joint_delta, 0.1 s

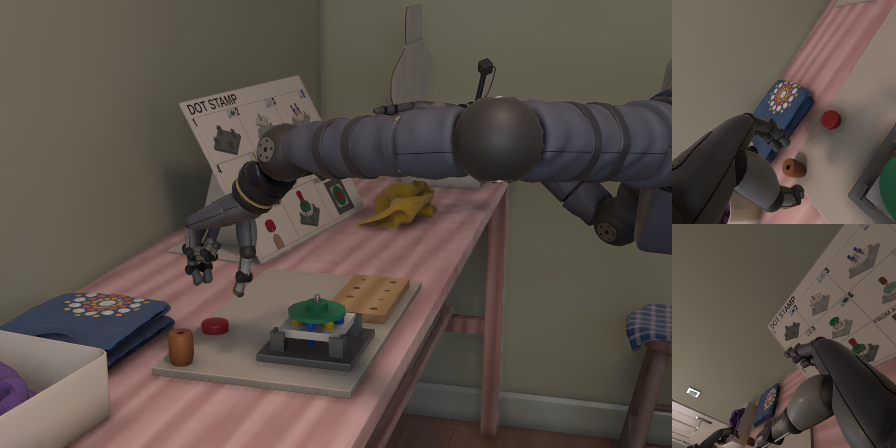R joints 25 25 10 100 -93 60 -132, 597 -227 261, 14 99 5, 99 -14 -3, 96, tips 15 -12 123, 21 106 124, 4 106 125, -13 107 122, -28 104 102. L joints 110 64 -119 87 85 -41 10, 629 413 126, 8 12 -99, -97 25 -5, 53, tips 15 -12 124, 24 -80 125, 6 -81 125, -10 -40 66, -21 -39 59. Torso joints 682. Base. Camera -49 1543 562, 39 -88 -26, -91 -41 0

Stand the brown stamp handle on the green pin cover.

R501500500500500500501500 L464453503394555506514498t500498500i500502500m500502500r500500500l500500500 T498 B500500500
